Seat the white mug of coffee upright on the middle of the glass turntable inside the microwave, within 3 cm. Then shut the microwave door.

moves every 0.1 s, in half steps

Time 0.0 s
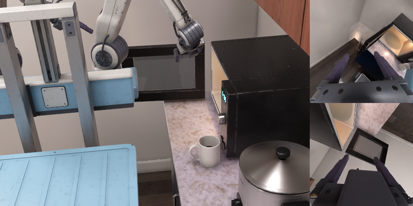C530 R520654609500564577407527477080e476556573 L416648666565567536571464440080e363554591

hold
R500494500 L500494500
R500480500e499482501 L500480500e500482500
R500462500e500464500 L500462500e500464500
R500450500e501448499 L500450500e501448501
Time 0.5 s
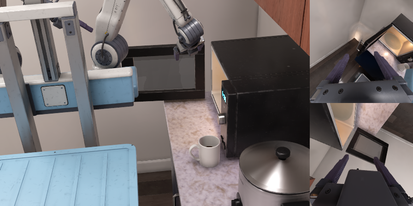C530 R520652609500564577407527477080e476554573 L416645666565567536571464440080e363552590

R500450500e504446499 L500448500e501446504
R500460500e504458499 L500460500e500456503
hold
hold
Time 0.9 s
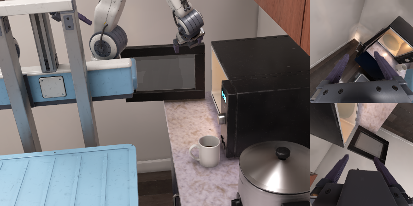C530 R520645609500564577407527477080e477547573 L416638666565567536571464440080e363545591

hold
hold
R500528492487500498500
R499562484473500498500
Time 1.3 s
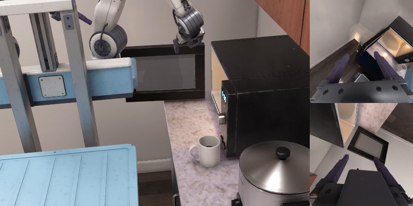C530 R520647608500566575407527476080e477547573 L416638666565567536571464440080e363544591

R500602475458498499500
R500630466445498498500
R499650456435496496500
R499658448428494495500
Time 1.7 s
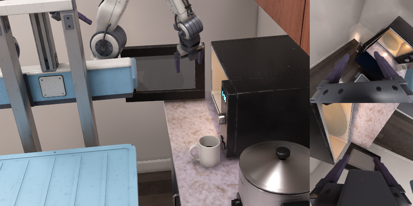C530 R520664604499582557407520469080e483549575 L416638666565567536571464440080e363544591

R495658441425492492500
R495654438422490489500
R494646433422488486500
R491636431424486485500
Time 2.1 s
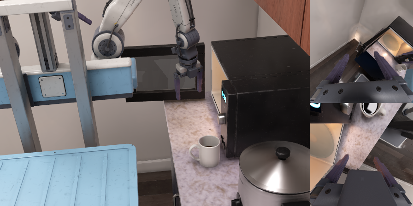C530 R519692593501599514410507457080e497556582 L416638666565567536571464440080e363544591

R491624428425482481500
R488614428427478479500
R488604431431472475500
R487594429432468474500
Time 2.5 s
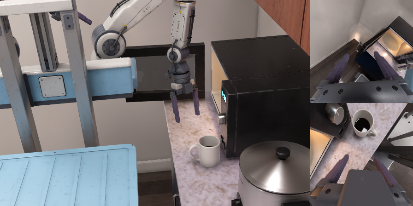C530 R517709583510597479415498447080e514574598 L416638666565567536571464440080e363544591

R484584429438462471500
R482572430442458470500
R482560433449452468500
R484548438455448466500
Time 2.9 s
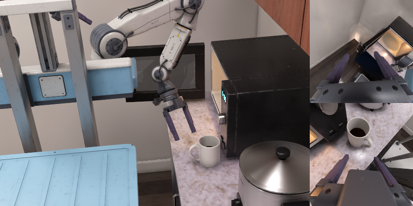C530 R514722572532583454427490432080e522603616 L416638666565567536571464440080e363544591

R484534446467448463500
R486522455476450462500
R490508467488458462500
R497500480495466463500
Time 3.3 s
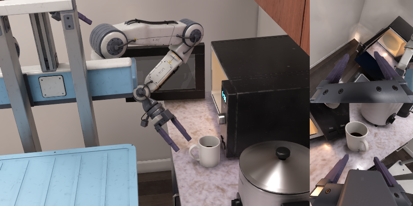C530 R512726564559566454446490416080e522636621 L416638666565567536571464440080e363544591

R501496493502474467500
R503496500505480473500
R503496503504488482500
hold
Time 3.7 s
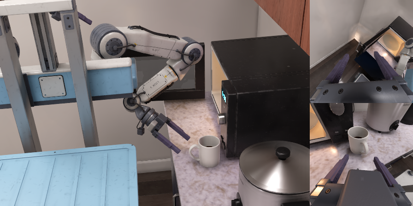C530 R512726563574556463456499410080e521652615 L416638666565567536571464440080e363544591

hold
hold
R500500500
hold
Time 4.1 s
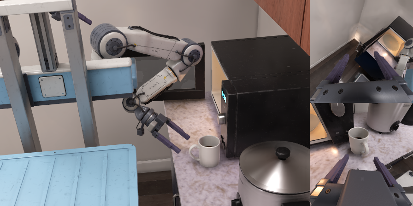C530 R512726564575554463456500410080e521654615 L416638666565567536571464440080e363544591

hold
hold
R520514492500498500500
R540526486500496500496
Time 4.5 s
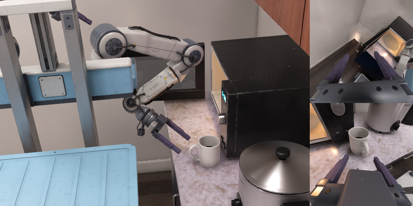C530 R513727563575555464457500410080e522654613 L416638666565567536571464440080e363544591

R554530478
R553526479501496499484
R541516491
R528508503501498499484
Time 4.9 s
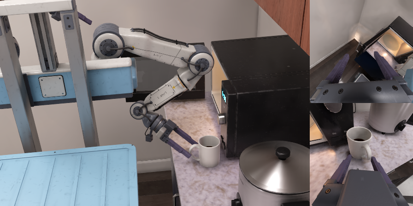C530 R521731560576554465458500409049e529651589 L416638666565567536571464440080e363544591

R518502516500498500500
R515502524500498500483
R515502524 L500500500
R515502521500500500489
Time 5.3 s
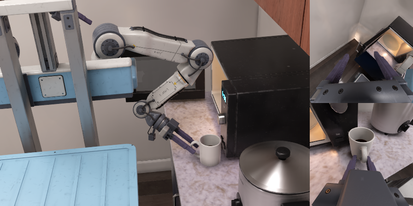C530 R524731564577554466459500409019e529649596 L416638666565567536571464440080e363544591

R517502514
R516500504
R514500497
R513500496
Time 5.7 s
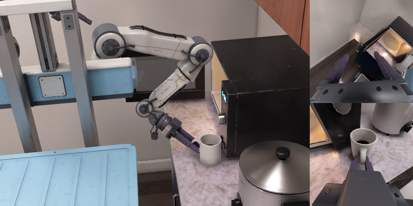C530 R526731564577554466459500409019e529646599 L416638666565567536571464440080e363544591

hold
hold
hold
R500500500500500500481
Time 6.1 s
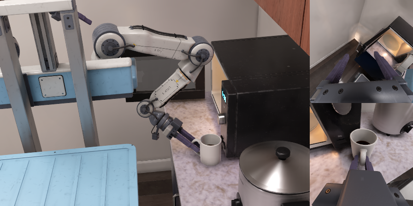C530 R527731564576554466459500409019e529646597 L416638666565567536571464440080e363544591

hold
hold
hold
R500498500
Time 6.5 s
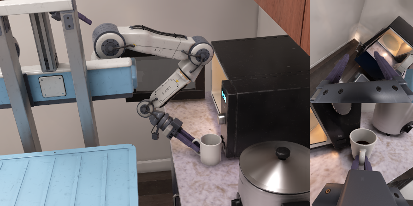C530 R527732564576555465459500409014e529646598 L416638666565567536571464440080e363544591

R494490503
R487480504
R480468508
R476462510
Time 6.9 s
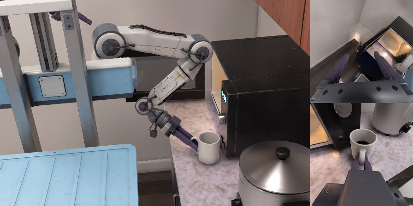C530 R525729565576555466459500409014e529645600 L416638666565567536571464440080e363544591

R477460511
R479464510
R486474505
R491486503
